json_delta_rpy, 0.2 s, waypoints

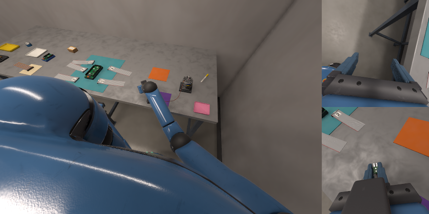R 521 374 868, 46 57 -68, 78 -63 0, 15. L 231 541 824, 21 45 -87, 90 25 35, 94. Camera 91 28 1458, 48 22 -85, 43 -90 0

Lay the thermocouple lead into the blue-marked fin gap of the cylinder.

{"right": {"position": {"x": 0.4, "y": 0.9, "z": -2.3}, "rotation": {"roll": -0.1, "pitch": 0.0, "yaw": -0.1}, "grip": 0.00}, "left": {"position": {"x": 0.5, "y": 0.5, "z": -0.4}}}
